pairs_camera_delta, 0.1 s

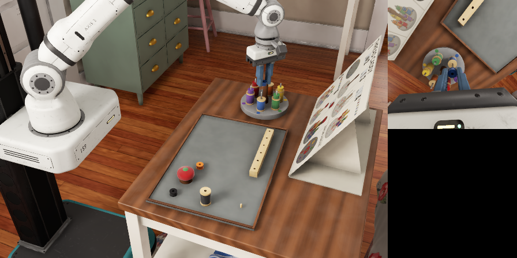R 218 -151 1335, 3 80 60, -91 27 -32, 19. Base. Camera 1595, -3 -80 -60

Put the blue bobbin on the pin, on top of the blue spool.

position x=-2 y=+5 z=+6 grip=-6 | base forward=+0 left=+0 turn_left=+0.0
